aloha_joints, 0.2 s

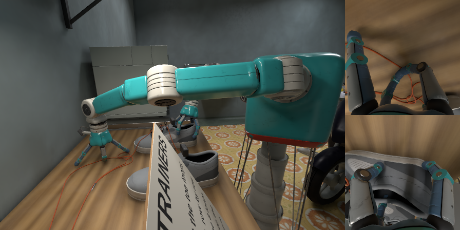R joints 92 8 -83 86 80 -58 -72, 370 172 53, 9 39 -92, -99 16 -3, 92, tips 0 -57 123, 59 0 123, 0 48 123, -54 0 123. L joints 81 48 -101 40 -65 69 -32, 609 425 5, 3 -2 -100, 82 -58 4, 0, tips 0 4 113, 94 0 111, 0 -3 115, -93 0 111. Torso joints 458. Base. Camera 100 817 364, 43 -85 -30, -89 -45 -3
[1.417, 0.837, -1.758, 0.697, -1.126, 1.211, -0.555, 0.00, 0.000, 0.004, 0.113, 0.094, 0.000, 0.111, 0.000, -0.003, 0.115, -0.093, 0.000, 0.111, 1.604, 0.135, -1.440, 1.494, 1.393, -1.015, -1.262, 0.73, 0.000, -0.057, 0.123, 0.059, 0.000, 0.123, 0.000, 0.048, 0.123, -0.054, 0.000, 0.123, 0.458, 0.000, 0.000, 0.000]

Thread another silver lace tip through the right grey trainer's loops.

[1.435, 0.853, -1.758, 0.718, -1.128, 1.223, -0.545, 0.00, 0.000, -0.015, 0.093, 0.089, 0.000, 0.114, 0.000, 0.026, 0.081, -0.087, 0.000, 0.115, 1.599, 0.136, -1.438, 1.489, 1.401, -1.011, -1.273, 0.61, 0.000, -0.021, 0.118, 0.012, -0.013, 0.115, -0.004, 0.014, 0.115, -0.006, -0.012, 0.109, 0.458, 0.000, 0.000, 0.000]
